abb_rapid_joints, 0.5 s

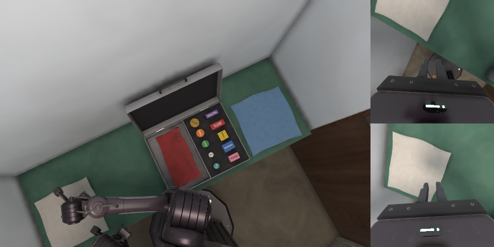R joints 3 -2 -13 109 -9 -100 49, 485 -116 940, 21 4 -98, -45 -88 -13, 19. L joints 83 0 -106 111 -84 -23 173, 318 -31 939, 21 4 -98, -46 -88 -13, 19. Torso joints 826. Base. Camera 108 -310 2110, 4 -17 -98, -98 -20 0
T_ROB_R: MoveAbsJ [2.8,-1.6,-12.8,109.3,-8.9,-99.5,48.8], vmax, fine, tool0;
T_ROB_R: g_MoveTo 18.9;
T_ROB_L: MoveAbsJ [82.9,0.5,-106.2,110.6,-84.0,-23.3,173.4], vmax, fine, tool0;
T_ROB_L: g_MoveTo 18.9;
Set_torso [825.6];
Set_base [0.0,0.0,0.0];

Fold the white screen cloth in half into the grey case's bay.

T_ROB_R: MoveAbsJ [2.9,-1.6,-12.8,109.0,-8.9,-99.4,48.9], vmax, fine, tool0;
T_ROB_L: MoveAbsJ [82.9,0.6,-106.2,110.6,-83.9,-23.3,173.2], vmax, fine, tool0;
Set_base [12.5,15.6,1.9];
